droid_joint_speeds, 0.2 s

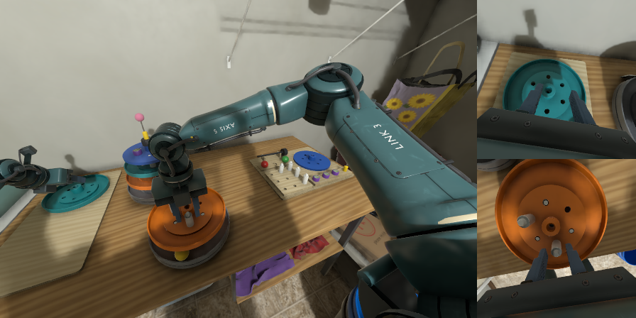R joints 114 15 -111 99 -68 73 77, 416 -11 119, 0 0 -100, 0 -100 0, 36. L joints 81 35 -81 38 -92 41 -8, 758 372 79, 70 -10 -71, -14 -99 0, 52. Torso joints 274. Base. Camera 113 -33 463, 78 -31 -54, -37 -93 0

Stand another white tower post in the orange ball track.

[0.17, 0.21, 0.12, -0.01, 0.16, 0.24, -0.18, 0.68, 0.00, 0.00, 0.00, 0.00, 0.00, 0.00, 0.00, 0.53, 0.000, 0.000, 0.000, 0.00]
